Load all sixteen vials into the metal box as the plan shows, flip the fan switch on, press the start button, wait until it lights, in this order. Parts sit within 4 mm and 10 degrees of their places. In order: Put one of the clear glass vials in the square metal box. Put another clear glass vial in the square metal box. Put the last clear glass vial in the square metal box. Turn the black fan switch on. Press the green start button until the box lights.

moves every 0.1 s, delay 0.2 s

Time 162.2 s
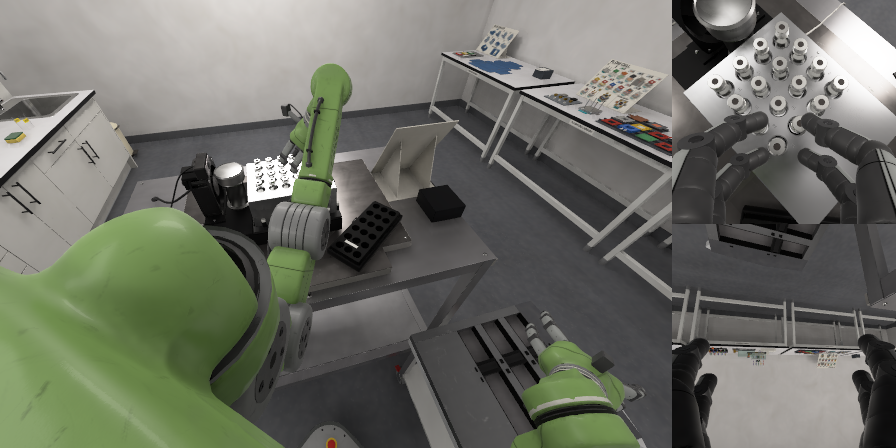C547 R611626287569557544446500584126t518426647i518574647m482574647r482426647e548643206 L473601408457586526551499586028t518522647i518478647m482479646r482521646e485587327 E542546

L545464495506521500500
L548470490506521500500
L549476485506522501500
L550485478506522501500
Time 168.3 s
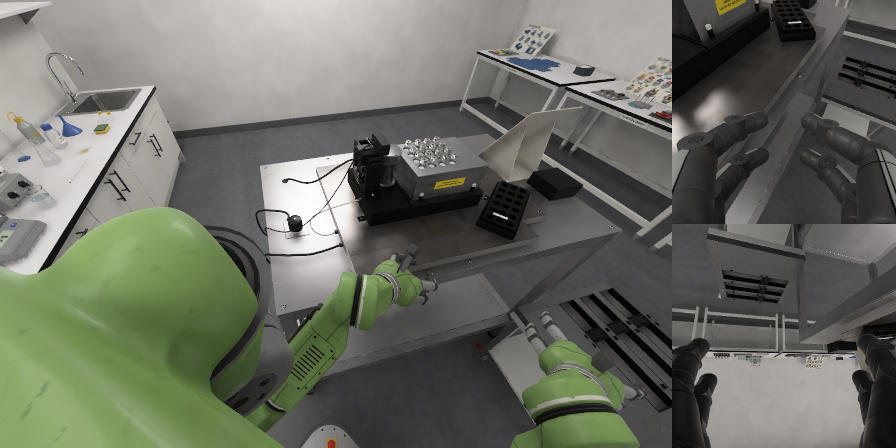C547 R611626287569557544446500584126t518426647i518574647m482574647r482426647e548643207 L547628331561557556568500426028t518522647i518478647m482478646r482522646e458635258 E542546

B464526500
B468522500
B473518500
B478514500
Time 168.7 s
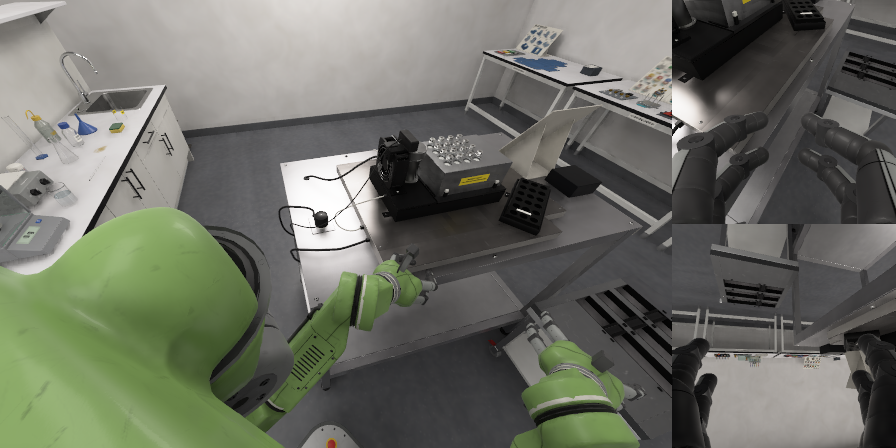C546 R612626287569557544446500584126t518426647i518574647m482574647r482426647e549643207 L547628331561557556568500426028t518522647i518478647m482478646r482522646e458635259 E542546

B484511500
B490507500
B496504500
B496508498
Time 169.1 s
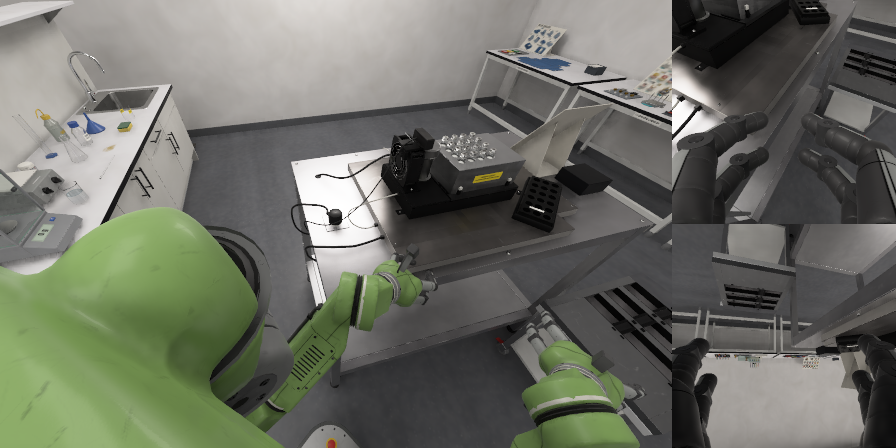C546 R612626287569557544446500584126t518426647i518574647m482574647r482426647e549643207 L547628331561557556568500426028t518522647i518478647m482478646r482522646e458635259 E542546

B490519495
B482533492
B477543490
B474548488
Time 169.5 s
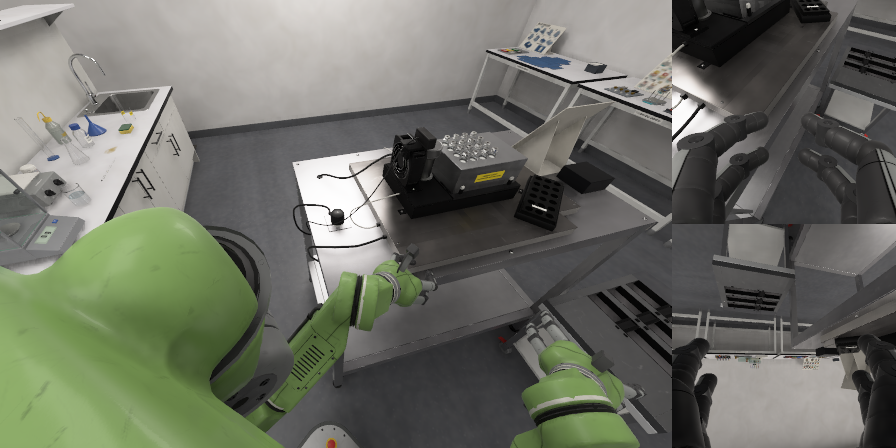C546 R610627287569558544446499584126t518426647i518574647m482574647r482426647e545643208 L546628331560557556568501426028t518522647i518478647m482478646r482522646e454635259 E542546

B475548488
B478541490
B485529493
B493514496
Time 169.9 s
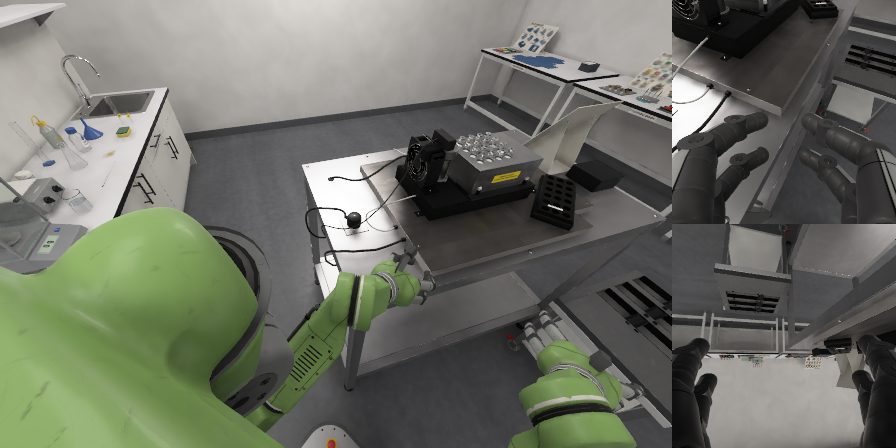C546 R611625287570557544446500584126t518426647i518574647m482574647r482426647e549643207 L547628331561557556568500427028t518522647i518478647m482478646r482522646e458635258 E542546

hold
B501503498
L503500499500500501500 B500508497
B499514495
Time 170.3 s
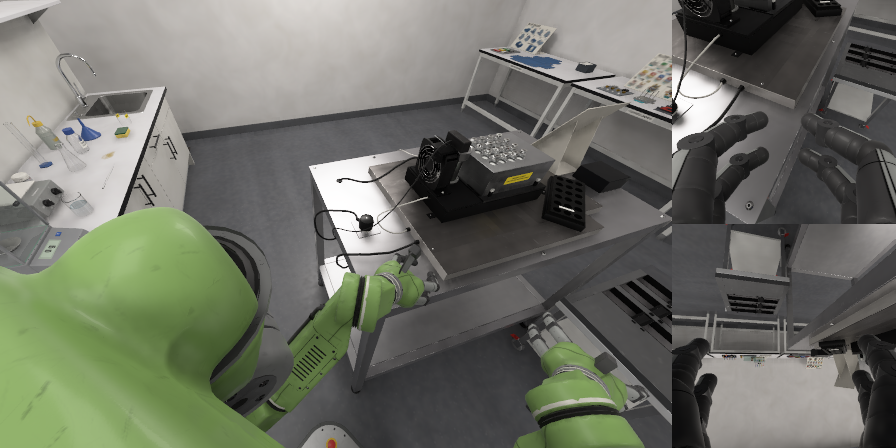C547 R613626286570557544447500585126t518426647i518574647m482574647r482426647e550643206 L549628330561557555568500426028t518522647i518478647m482478646r482522646e460635258 E542546

B498518493
B498522491
B499526489
B499530488
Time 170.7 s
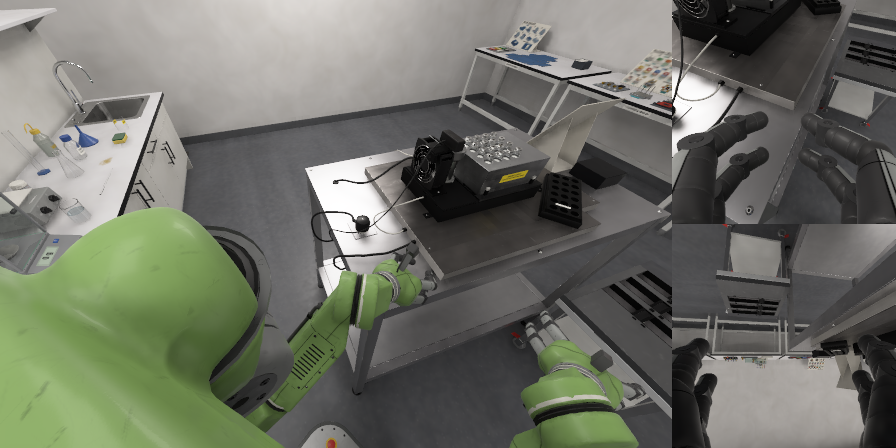C546 R610626288569557544446500584126t518426647i518574647m482574647r482426647e546643208 L546628331560558556568501426028t518522647i518478647m482478646r482522646e456635259 E542546

B499533486
B499536485
B499540483
B498544482
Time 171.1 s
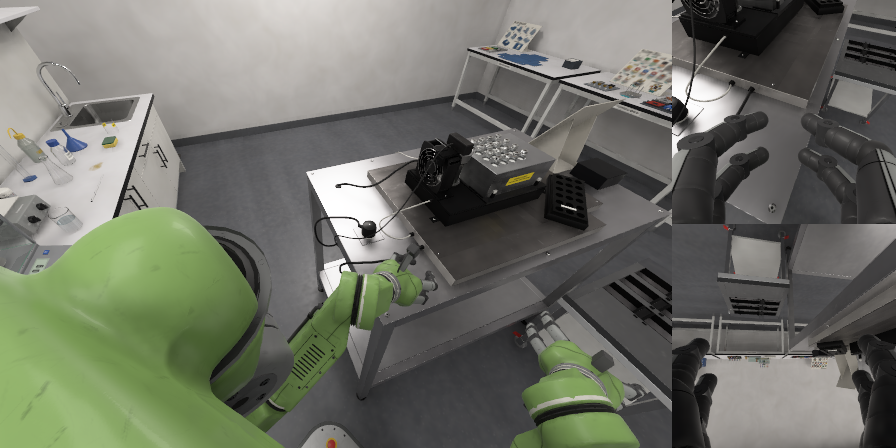C546 R611626287569557544446500584126t518426647i518574647m482574647r482426647e547643207 L547628331560557555568500426028t518522647i518478647m482478646r482522646e457635259 E542546

B498547481
B498550479
B498553478
B498555477
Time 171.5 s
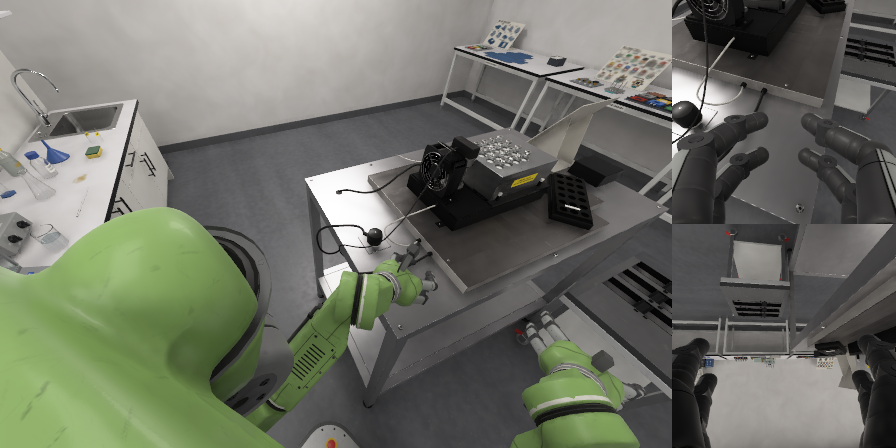C546 R611626287569557544446500584126t518426647i518574647m482574647r482426647e547643208 L547628331560557556568500426028t518522647i518478647m482478646r482522646e457635259 E542546

B498557476
B498560475
B498562474
L498500500 B498564474
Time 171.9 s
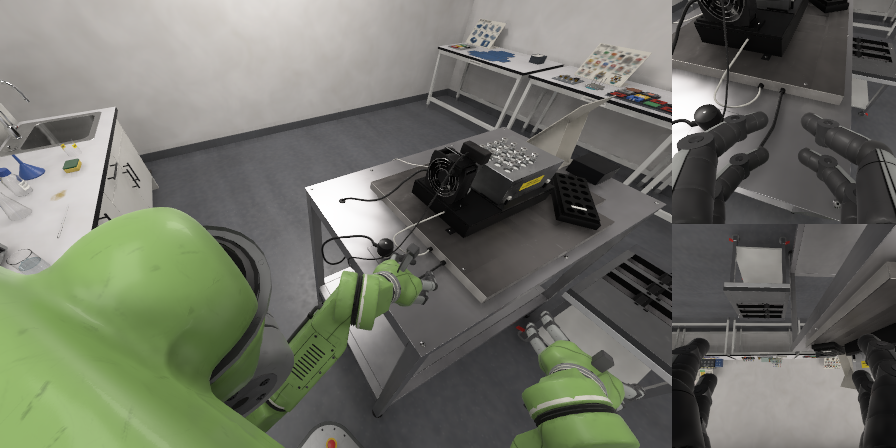C546 R611626287569557544446500584126t518426647i518574647m482574647r482426647e548643207 L547628331560557556568500426028t518522647i518478647m482478646r482522646e457635259 E542546

B498565473
B498567472
B498567472
B498568472
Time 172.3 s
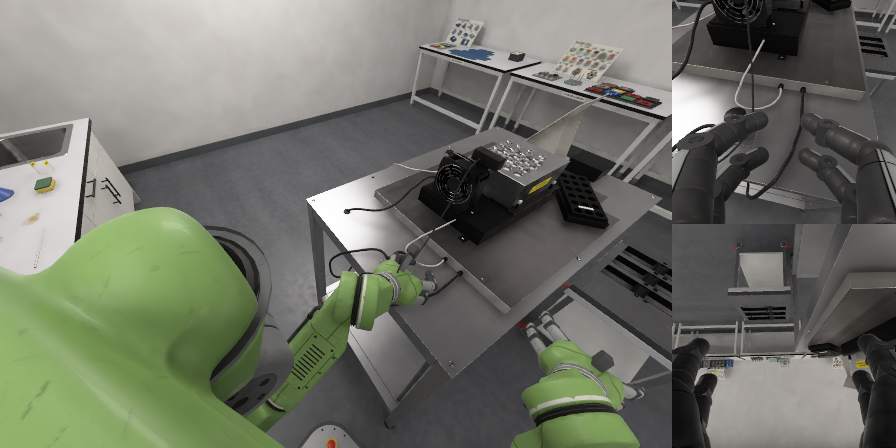C546 R611626287569557544446500584126t518426647i518574647m482574647r482426647e548643207 L547628331560557556568500426028t518522647i518478647m482478646r482522646e457635259 E542546

B498569472
B498570471
B498569471
B498568471
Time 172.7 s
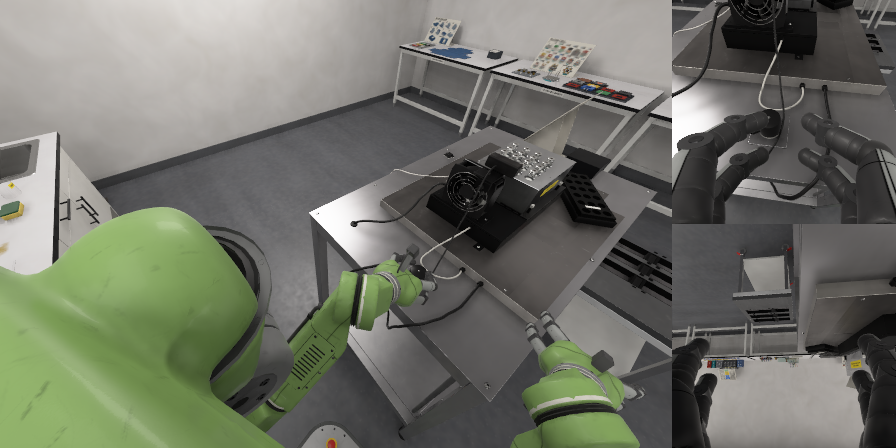C546 R611626287569557544446500584126t518426647i518574647m482574647r482426647e548643207 L547628331560557556568500426028t518522647i518478647m482478646r482522646e457635259 E542546

B498568472
B498568472
B498567473
B498565473
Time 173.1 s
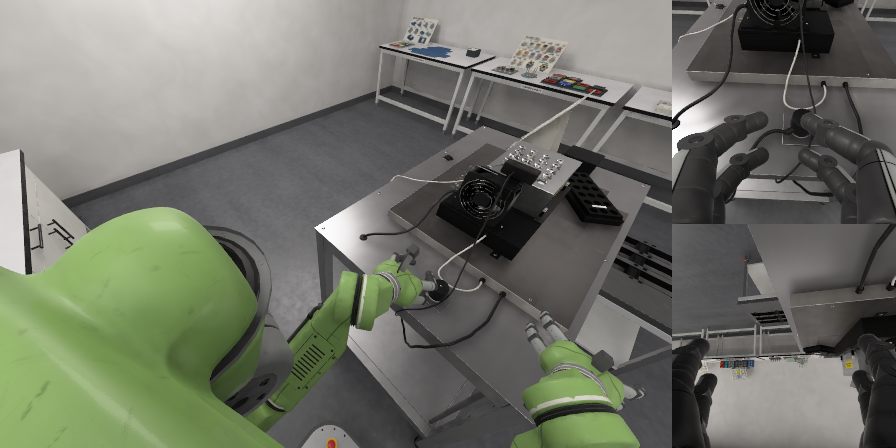C547 R611626287569557544446500584126t518426647i518574647m482574647r482426647e548643207 L547628331560557555568500426028t518522647i518478647m482478646r482522646e458635259 E542546

B498563473
B498562474
B498560475
B498558476
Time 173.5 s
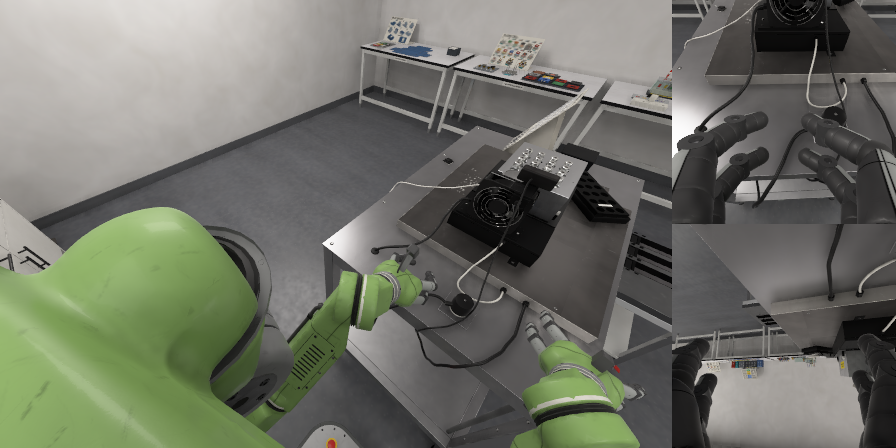C547 R611626287569557544446500584126t518426647i518574647m482574647r482426647e548643207 L547628331560557555568500426028t518522647i518478647m482478646r482522646e458635258 E542546

B498555477
B498552479
B498549480
B498547481
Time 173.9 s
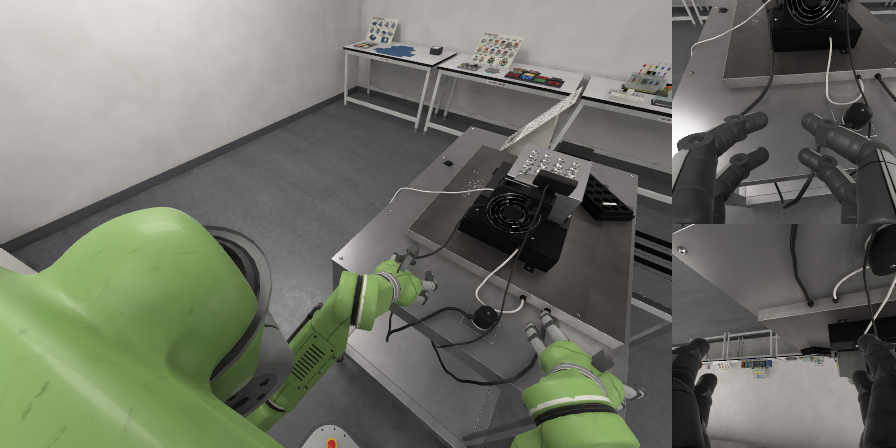C547 R611626287569557544446500584126t518426647i518574647m482574647r482426647e548643207 L547628331560557555568500426028t518522647i518478647m482478646r482522646e458635258 E542546

B498544482
B499540483
B499537484
B499533486
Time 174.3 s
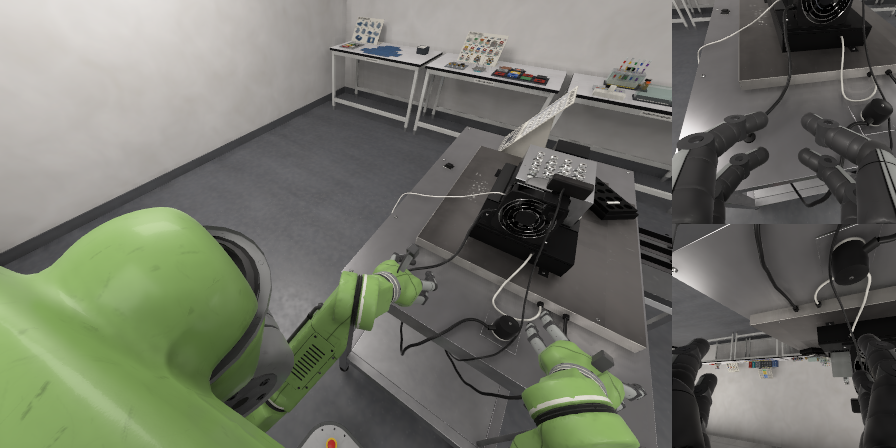C547 R611626287569557544446500584126t518426647i518574647m482574647r482426647e548643207 L547628331560557555568500426028t518522647i518478647m482478646r482522646e458635258 E542546

B498529488
B499525490
B499522491
B499517493
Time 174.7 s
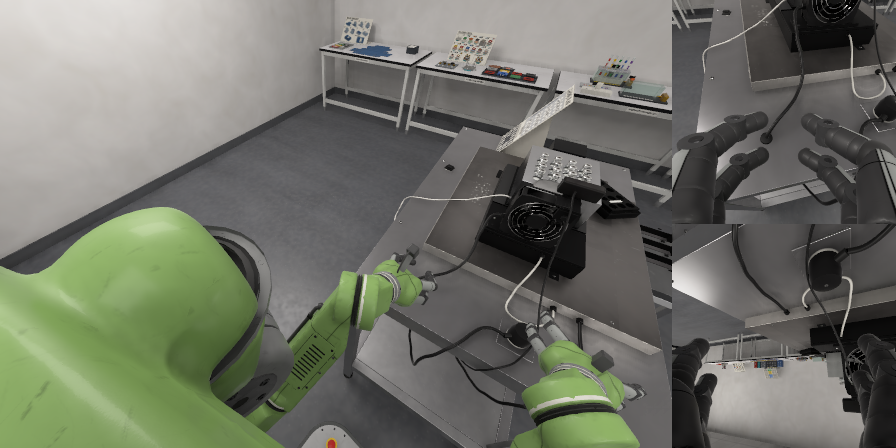C547 R611626287569557544446500584126t518426647i518574647m482574647r482426647e548643206 L547628330560557555568500426028t518522647i518478647m482478646r482522646e458635258 E542546

B499513494
B500509496
B500505498
B500503499
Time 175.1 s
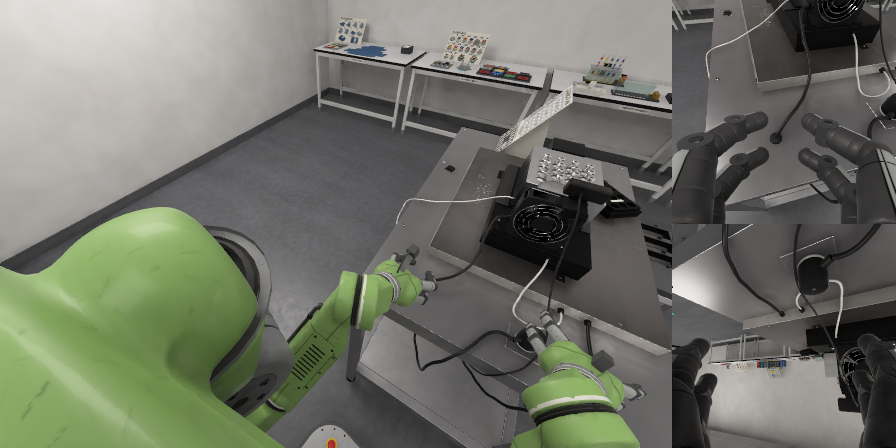C547 R611626287569557544446500584126t518426647i518574647m482574647r482426647e548643207 L547628331560557555568500426028t518522647i518478647m482478646r482522646e458635258 E542546

B499507497
B499514493
B499522489
B498529485
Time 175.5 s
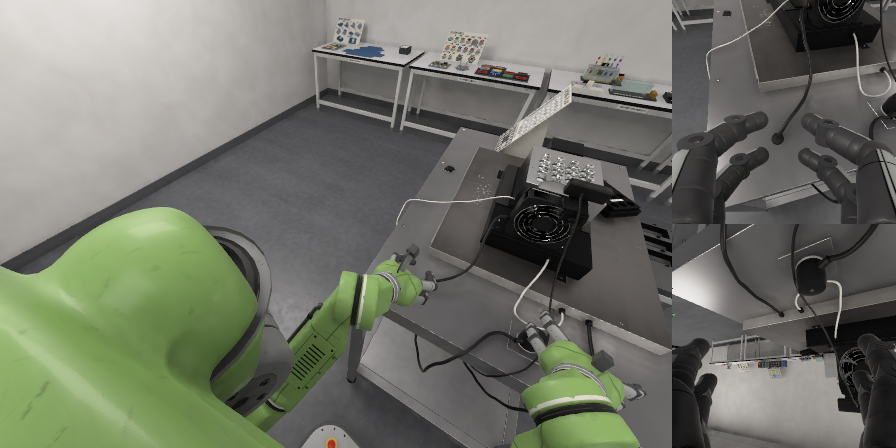C546 R611626287569557544446500584126t518426647i518574647m482574647r482426647e547643207 L547628331560557555568500426028t518522647i518478647m482478646r482522646e456635259 E542546

B498536482
B498543479
B498549476
B497553473
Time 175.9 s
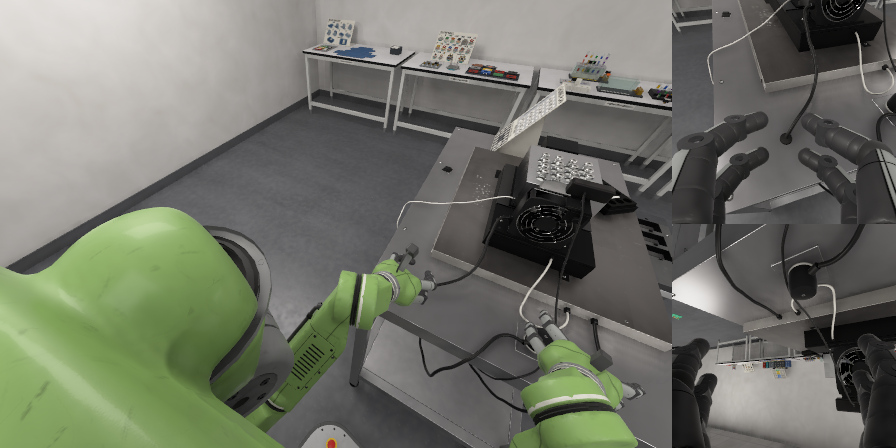C546 R611626288569557544446500584126t518426647i518574647m482574647r482426647e547643208 L546628331560557556568500426028t518522647i518478647m482478646r482522646e456635259 E542546

B497557471
B497561469
B498563468
B498565467
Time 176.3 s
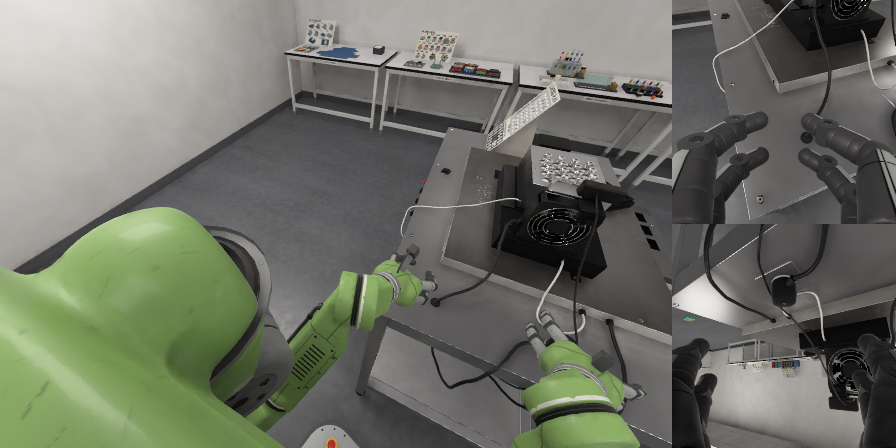C546 R611626287569557544446500584126t518426647i518574647m482574647r482426647e547643207 L547628331560557556568500426028t518522647i518478647m482478646r482522646e457635259 E542546

B497566467
B497566467
B497564468
B498562469
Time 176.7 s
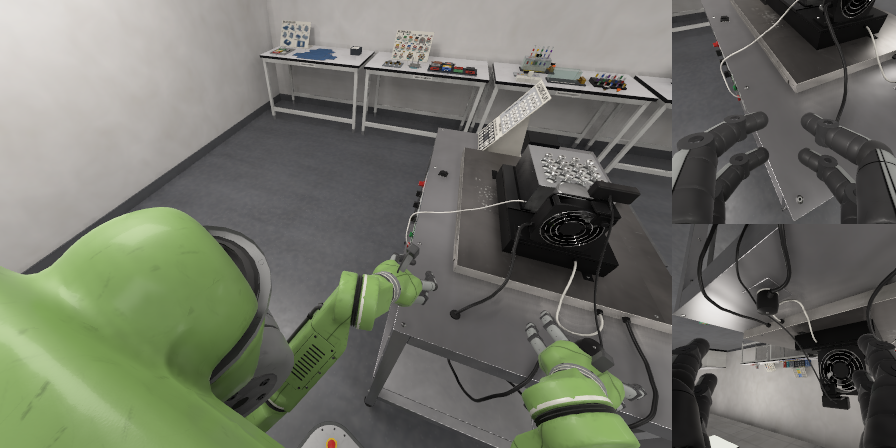C546 R611626287569557544446500584126t518426647i518574647m482574647r482426647e548643207 L547628331560557555568500426028t518522647i518478647m482478646r482522646e457635259 E542546

B497559470
B497556472
B498551474
B498546477
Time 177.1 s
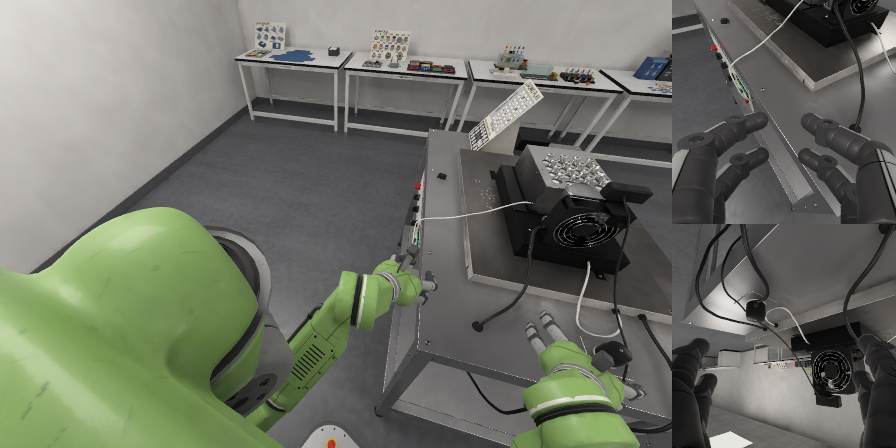C547 R611626287569557544446500584126t518426647i518574647m482574647r482426647e548643207 L547628331560557555568500426028t518522647i518478647m482478646r482522646e458635258 E542546

B498540480
B498534483
B499526487
B499519490
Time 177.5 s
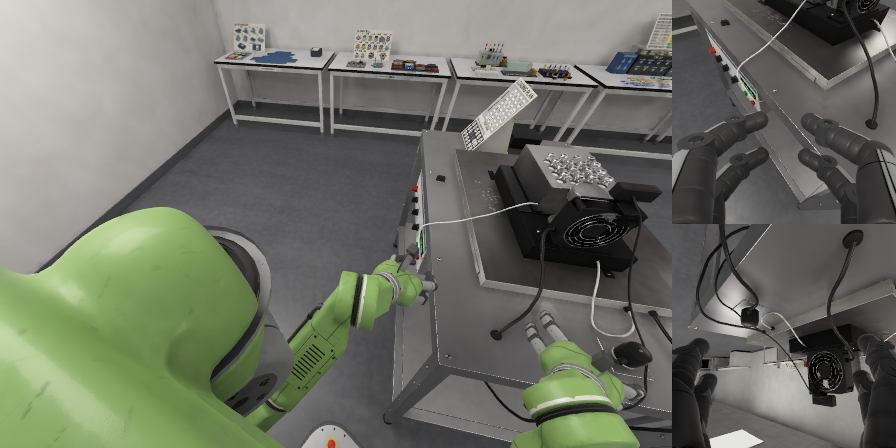C547 R611626287569557544446500584126t518426647i518574647m482574647r482426647e549643206 L547628330560557555568500426028t518522647i518478647m482478646r482522646e458635258 E542546

B499511494
B499505496
B500507492
B502516482
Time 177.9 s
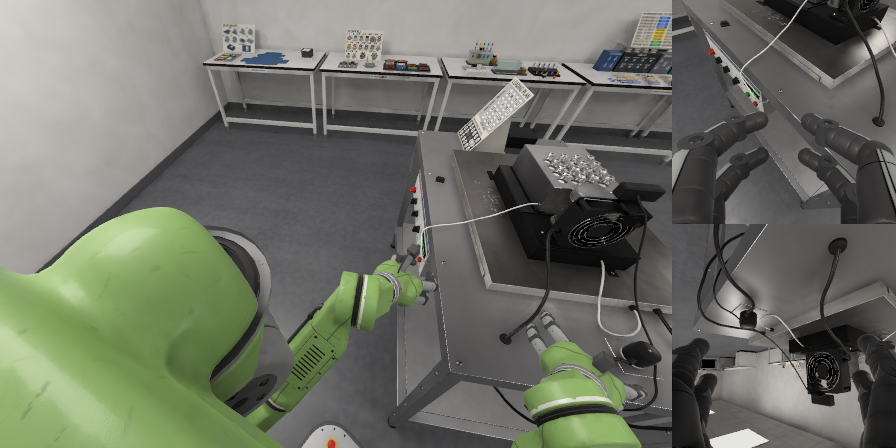C547 R612626287569557544446500584126t518426647i518574647m482574647r482426647e549643206 L547628330560557555568500426028t518522647i518478647m482478646r482522646e458635258 E542546

B503527470
B504537458
B505546448
B507552441
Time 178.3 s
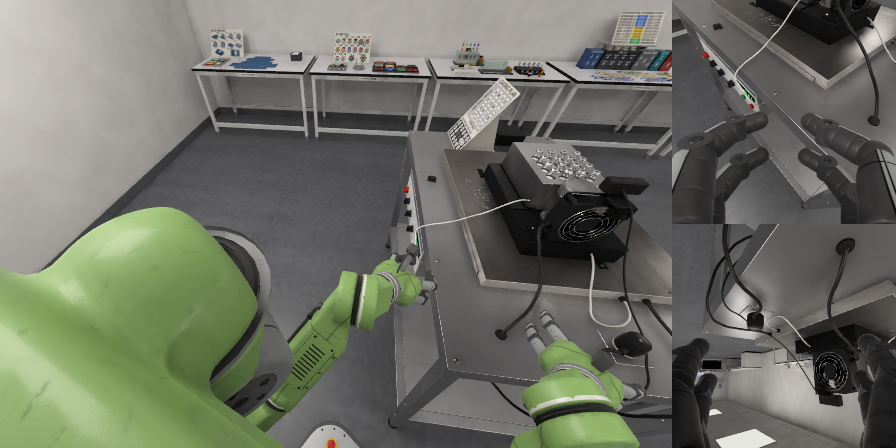C546 R610627288569557544446499584126t518426647i518574647m482574647r482426647e545643210 L546628332560557556568501426028t518522647i518478647m482478646r482522646e455635261 E542546

B508557436
B508559432
B508560431
B508558432
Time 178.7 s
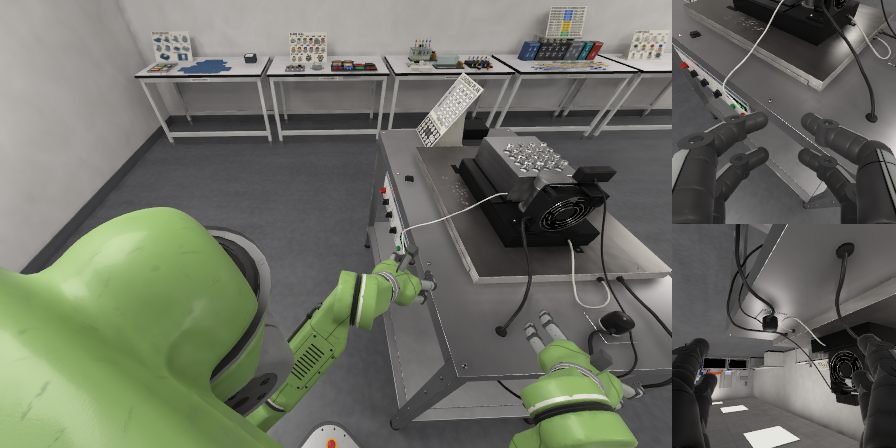C546 R611626287569557544446500584126t518426647i518574647m482574647r482426647e549643208 L547628331560557556568500426028t518522647i518478647m482478646r482522646e458635259 E542546

B508556436
B507552441
B506545449
B504536458
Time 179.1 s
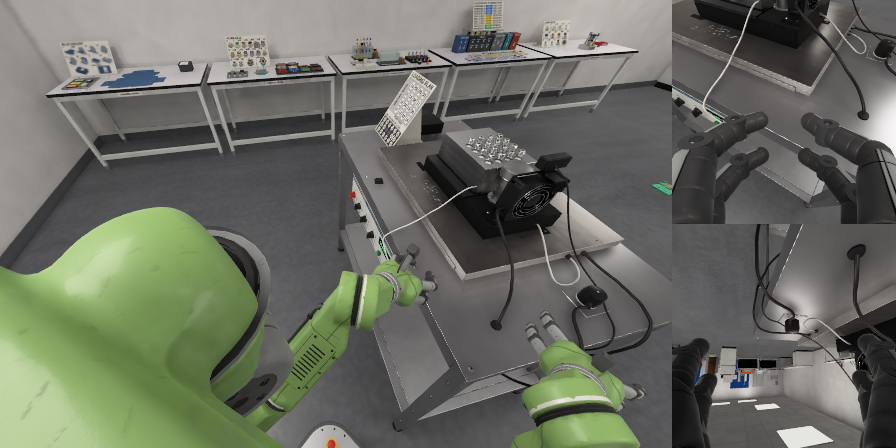C547 R611626287569557544446500584126t518426647i518574647m482574647r482426647e548643207 L547628331560557555568500426028t518522647i518478647m482478646r482522646e458635259 E542546

B503527469
B502517480
B501507492
B500504498
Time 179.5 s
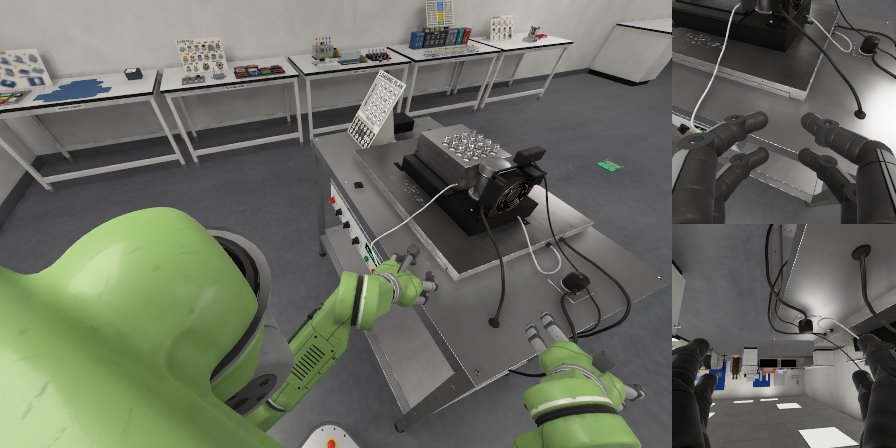C547 R612626286569557544446500584126t518426647i518574647m482574647r482426647e549643206 L548628330560557555568500426028t518522647i518478647m482478646r482522646e459635257 E542546

B500507498
B500512496
B501517495
B501523493
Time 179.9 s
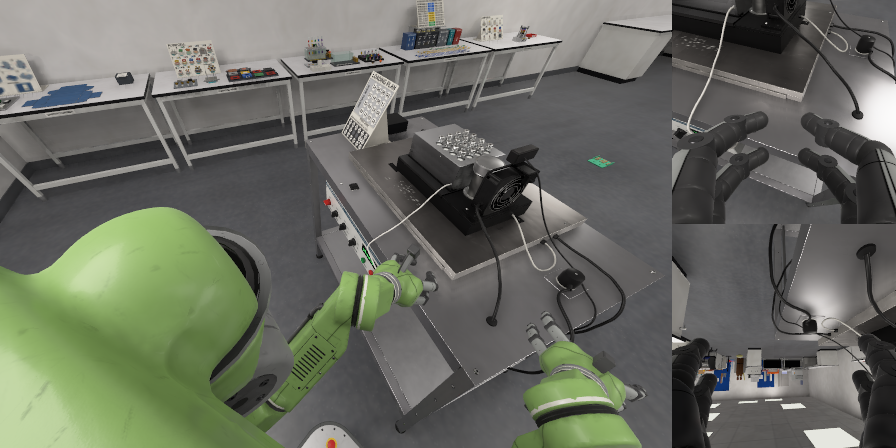C546 R611626287569557544446500584126t518426647i518574647m482574647r482426647e547643208 L547628331560557556568501426028t518522647i518478647m482478646r482522646e456635259 E542546

B502529491
B502533489
B502537488
B502540487
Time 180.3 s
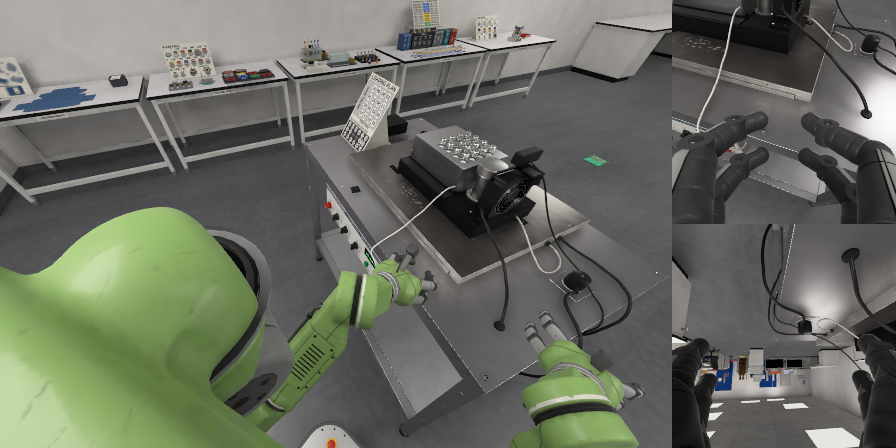C546 R611626287569557544446500584126t518426647i518574647m482574647r482426647e547643208 L546628331560557556568500426028t518522647i518478647m482478646r482522646e457635259 E542546

B503545485
B503549484
B503552483
B503555482
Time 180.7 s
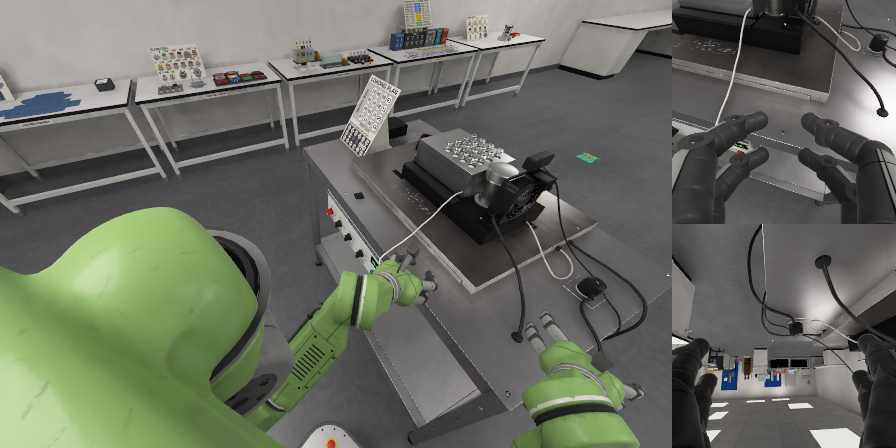C546 R611626287569557544446500584126t518426647i518574647m482574647r482426647e547643208 L547628331560557556568500426028t518522647i518478647m482478646r482522646e457635259 E542546

B504558481
B504561480
B505563480
B505565479
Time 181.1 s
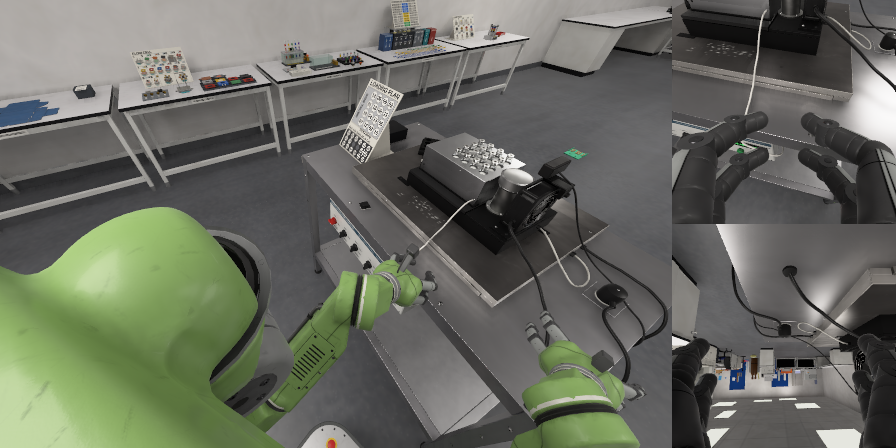C546 R611626287569557544446500584126t518426647i518574647m482574647r482426647e548643207 L547628331560557556568500426028t518522647i518478647m482478646r482522646e457635259 E542546

B505566478
B504568478
B504568478
B504568478
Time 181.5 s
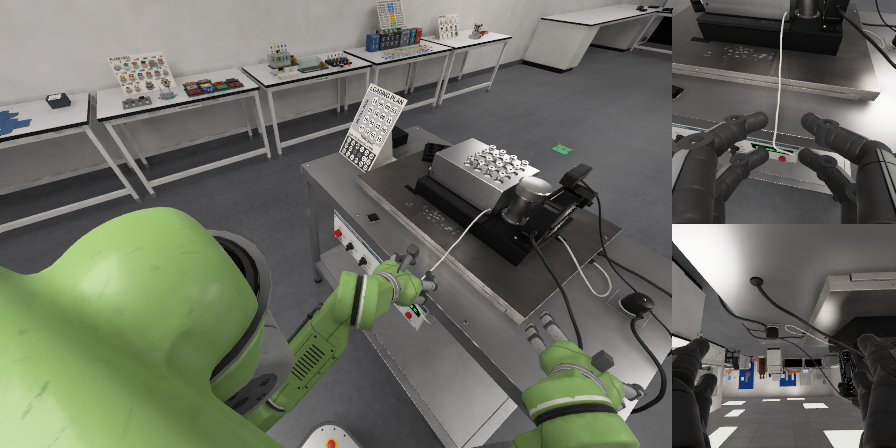C546 R611626287569557544446500584126t518426647i518574647m482574647r482426647e548643207 L547628331560557556568500426028t518522647i518478647m482478646r482522646e457635259 E542546

B505568478
B505568478
B505567478
B504565479
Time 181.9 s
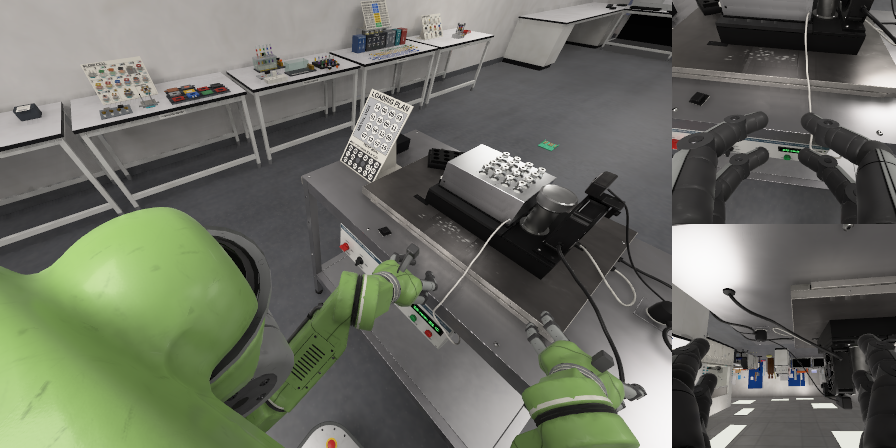C546 R611626287569557544446500584126t518426647i518574647m482574647r482426647e548643207 L547628331560557555568500426028t518522647i518478647m482478646r482522646e458635259 E542546

B504563479
B504562480
B504560481
B504557482
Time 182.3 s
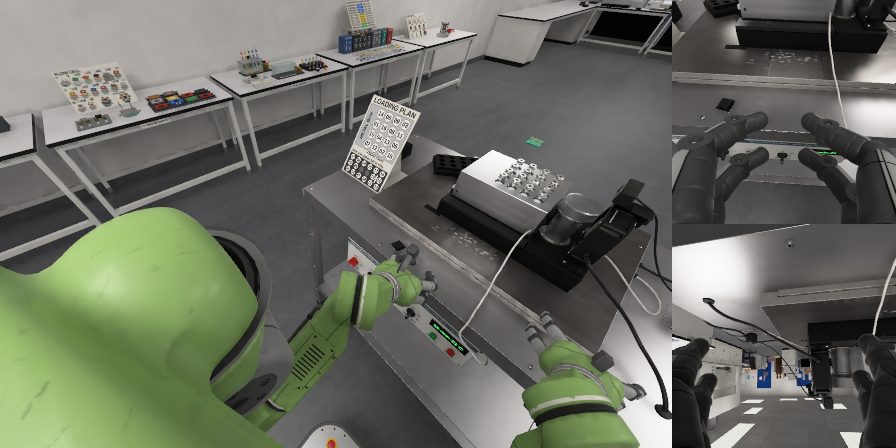C547 R611626287569557544446500584126t518426647i518574647m482574647r482426647e548643207 L547628331560557555568500426028t518522647i518478647m482478646r482522646e458635258 E542546

B504553482
B503550483
B503546485
B503542487
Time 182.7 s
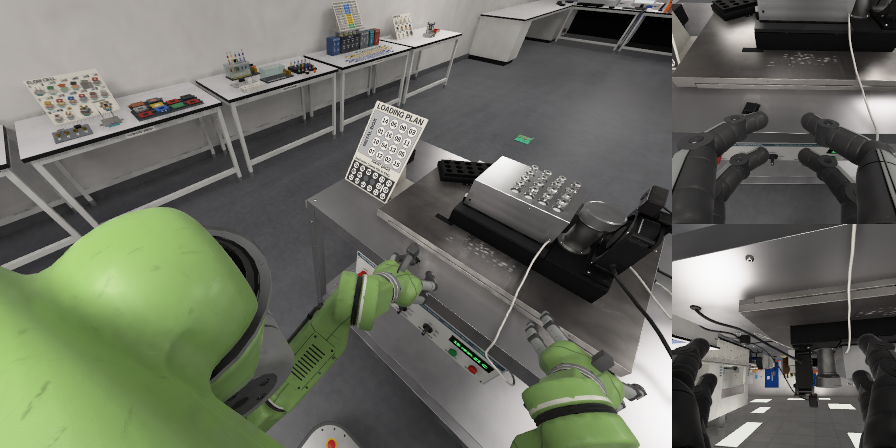C547 R611626287569557544446500584126t518426647i518574647m482574647r482426647e548643207 L547628331560557555568500426028t518522647i518478647m482478646r482522646e458635258 E542546

B502539488
B502534489
B502529490
B501524492
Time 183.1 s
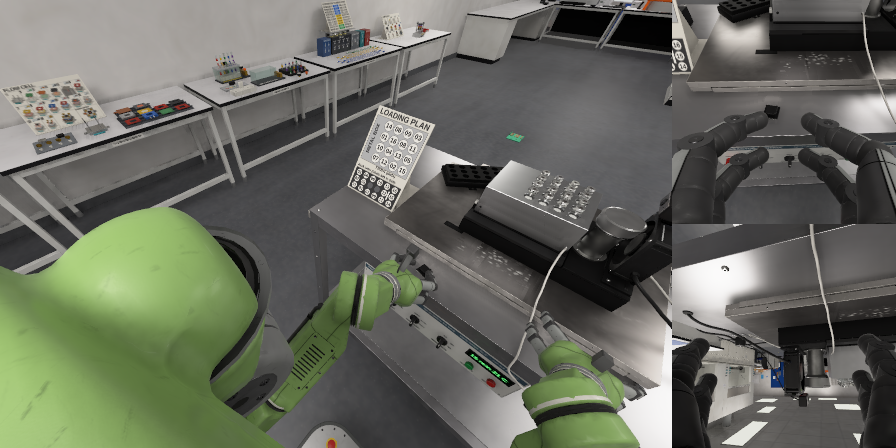C547 R611626287569557544446500584126t518426647i518574647m482574647r482426647e548643207 L547628331560557555568500426028t518522647i518478647m482478646r482522646e458635258 E542546

B501520493
B501515495
B501510497
hold
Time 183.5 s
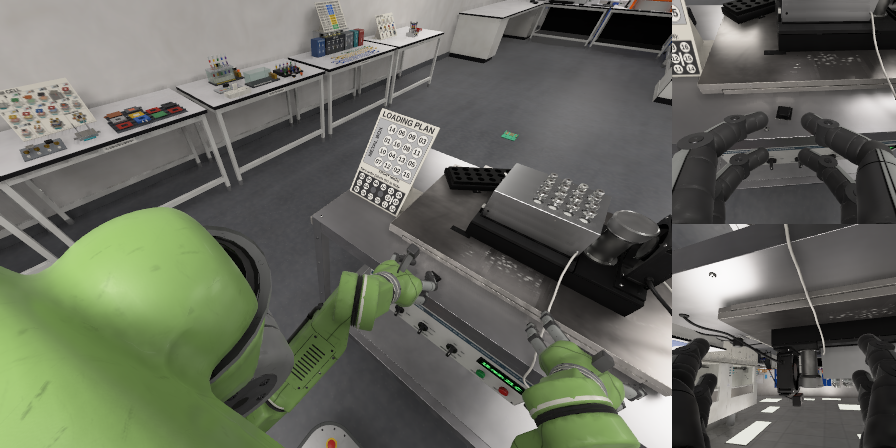C547 R611626287569557544446500584126t518426647i518574647m482574647r482426647e548643206 L547628330560557555568500426028t518522647i518478647m482478646r482522646e458635258 E542546

hold
hold
hold
hold
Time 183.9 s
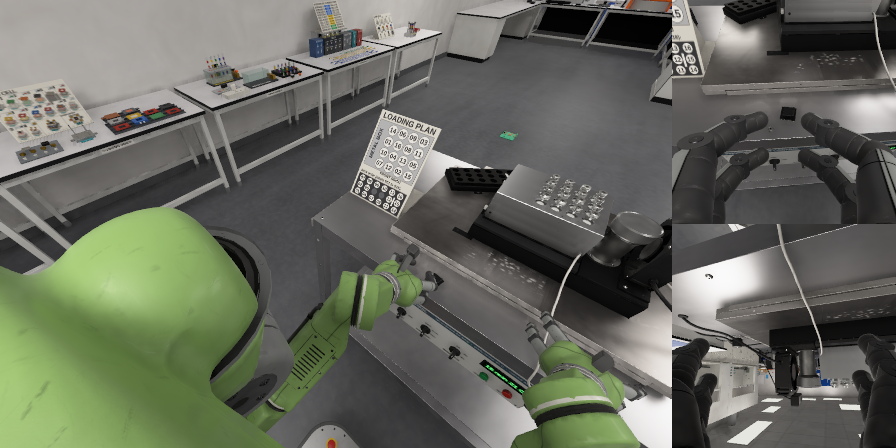C547 R611626287569557544446500584126t518426647i518574647m482574647r482426647e548643206 L547628330560557555568500426028t518522647i518478647m482478646r482522646e458635258 E542546

hold
hold
L499505500501499499500t500504500i500496500m500496500r500504500
L499511499502497498500
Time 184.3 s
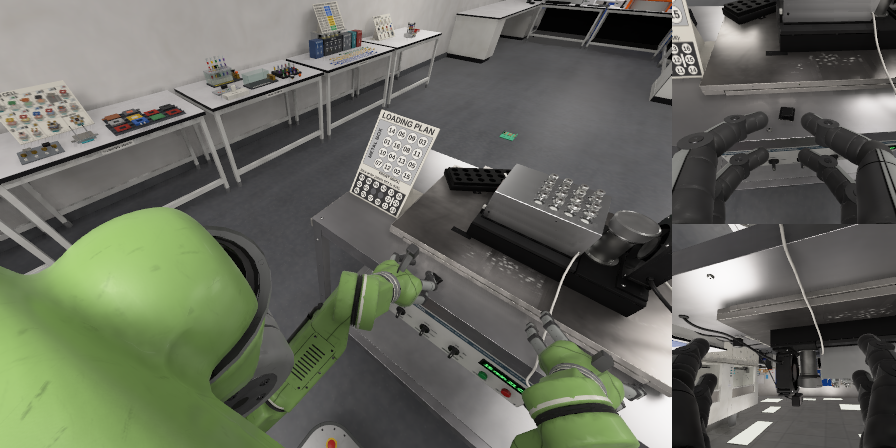C546 R611626287569557544446500584126t518426647i518574647m482574647r482426647e548643207 L547628331560557556568500426028t518522647i518478647m482478646r482522646e457635259 E542546

L499521498503494497500m500496500r500504500
L498532498505491496500
L497543498507490494500
L497550499508490493500
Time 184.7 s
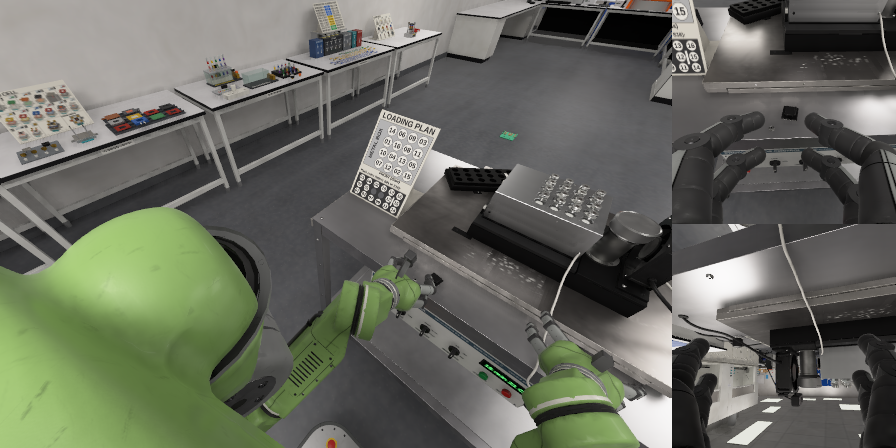C547 R611626287569557544446500584126t518426647i518574647m482574647r482426647e548643207 L547633331559555559571500430035t518526647i518475647m482475646r482525646e453636257 E542546

L497553500509491493500
L498554500509492493500
L498555501509494493500
L498554502510495493500
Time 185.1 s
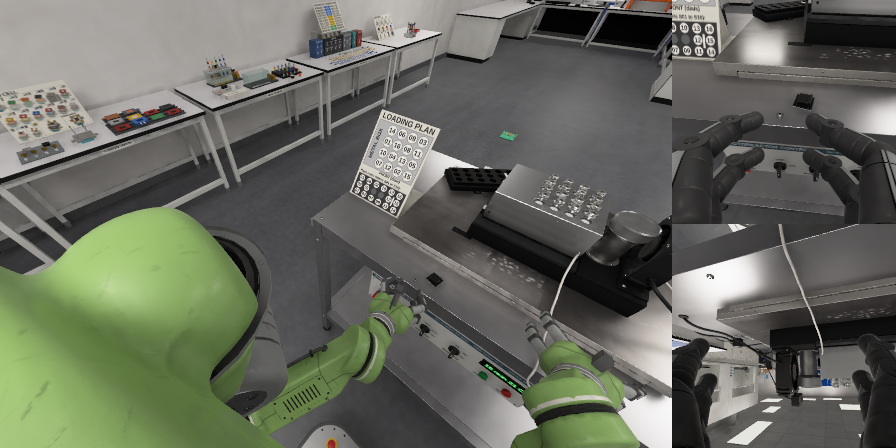C547 R611626287569557544446500584126t518426647i518574647m482574647r482426647e548643207 L546653331554542573580501440036t518526647i518474647m482474647r482526646e442638257 E542546

L498554503510497493500
L499553504509499493500
L499554505509501494500
L500553506509503494500
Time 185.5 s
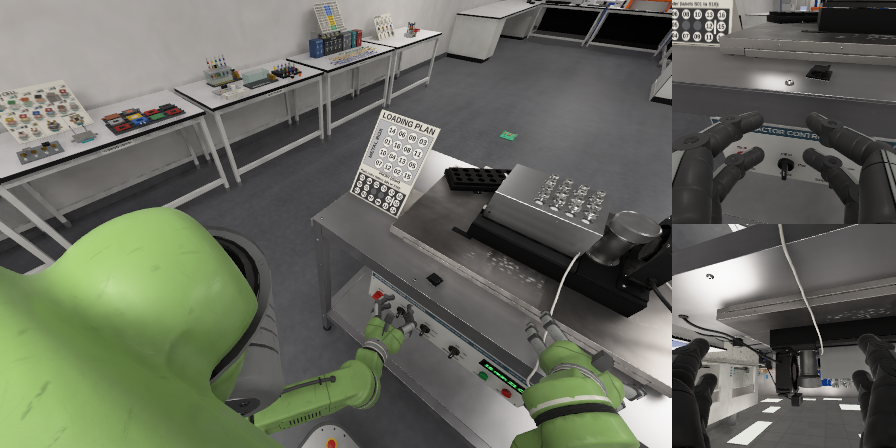C547 R611626287569557544446500584126t518426647i518574647m482574647r482426647e548643207 L545675332551526582584501446036t518526647i518474647m482474647r482526646e440642260 E542546

L501551508509505493500
L503548509508507493500
L504539509506509495500
L505530507504509496500
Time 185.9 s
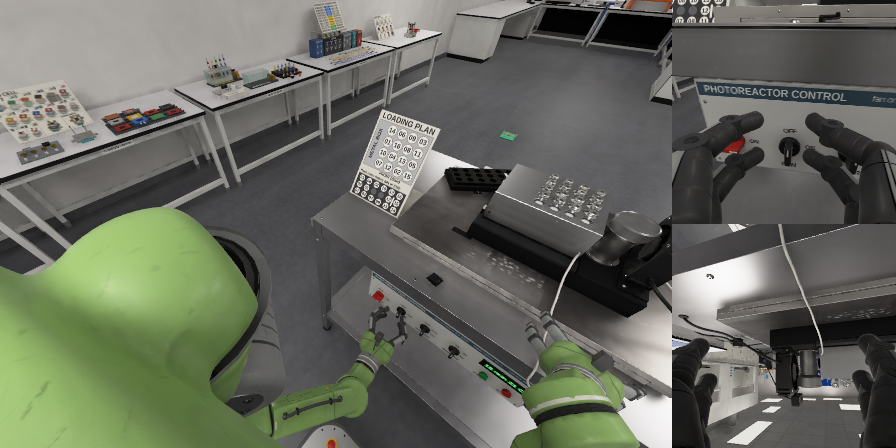C547 R611626287569557544446500584126t518426647i518574647m482574647r482426647e548643207 L545697336556510582583501444036t518526647i518474647m482474647r482526646e451647261 E542546

L504520505502507497500
L504511503501505498500
L502504501
hold
